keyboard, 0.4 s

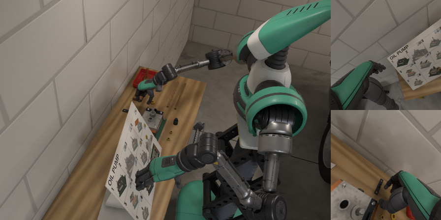R 2 1022 1187, 0 100 0, -96 0 27, 18, tips 15 24 124, 15 69 126, 6 44 74, -10 40 66, -22 39 60. L 68 790 554, 0 100 0, 100 0 -9, 96, tips 15 12 123, 21 -106 124, 4 -106 125, -13 -107 122, -28 -104 102. Base. Camera 1132, 7 67 74, 99 -11 0

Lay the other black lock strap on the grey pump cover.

R> a50 f53 w23 q1 x1
